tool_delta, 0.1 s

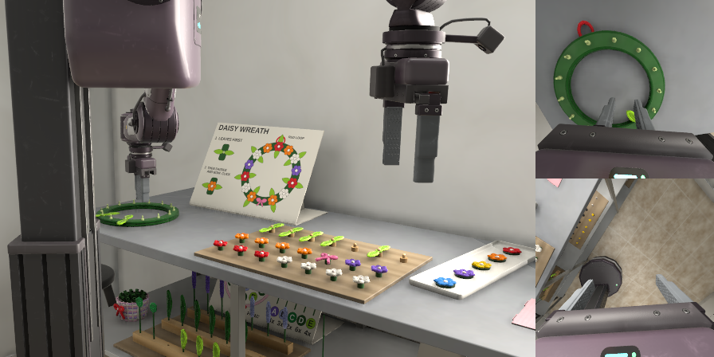R 166 103 662, 0 100 0, 8 0 -100, 110. L -370 367 1640, 0 100 0, 57 0 -82, 32. Base. Camera 434, 0 18 98, 100 -1 0

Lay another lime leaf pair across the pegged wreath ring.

R500500500500500500500 L546529500500500497500 B500500500
